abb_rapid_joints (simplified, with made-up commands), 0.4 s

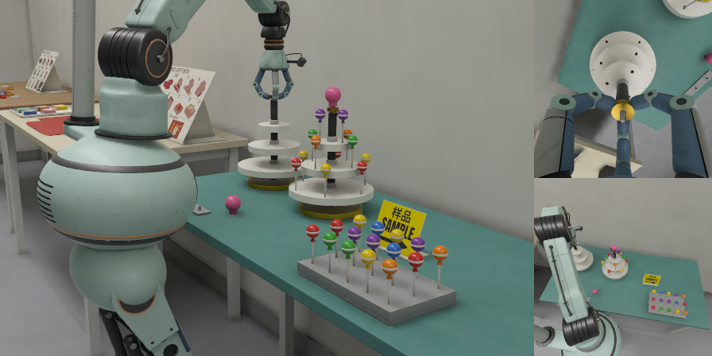R joints -29 42 74 -3 60 -151, 529 296 262, 0 0 -100, -100 -3 0, 24, tips 0 -20 132, 17 9 132, -18 11 132. Torso joints 313. Base. Camera -503 -1315 499, 51 82 -24, 85 -53 0
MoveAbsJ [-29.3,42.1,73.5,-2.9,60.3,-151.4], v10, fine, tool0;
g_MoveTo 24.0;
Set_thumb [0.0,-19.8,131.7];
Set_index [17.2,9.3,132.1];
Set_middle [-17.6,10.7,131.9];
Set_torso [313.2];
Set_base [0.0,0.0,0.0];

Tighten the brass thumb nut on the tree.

MoveAbsJ [-29.3,42.3,73.1,-3.3,60.6,-97.4], v10, fine, tool0;
g_MoveTo 8.5;
Set_thumb [0.0,-12.7,127.6];
Set_index [6.2,4.3,125.1];
Set_middle [-7.5,2.9,124.8];
